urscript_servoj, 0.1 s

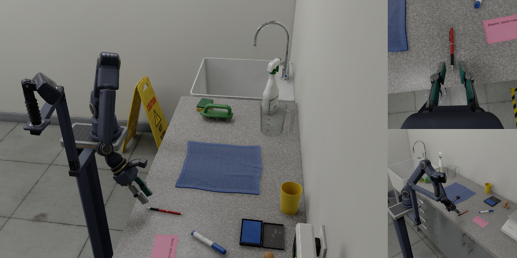R joints 47 31 -25 119 78 44 53, 381 -344 973, 57 -5 -82, -8 -100 0, 30. Camera 763 -1401 1947, -16 83 -53, 98 17 -2
servoj([0.8179, 0.5477, -0.4290, 2.0793, 1.3625, 0.7684, 0.9239])
rq_move(176)

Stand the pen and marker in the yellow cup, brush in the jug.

servoj([0.8238, 0.5862, -0.4079, 2.0730, 1.4099, 0.7555, 0.8838])
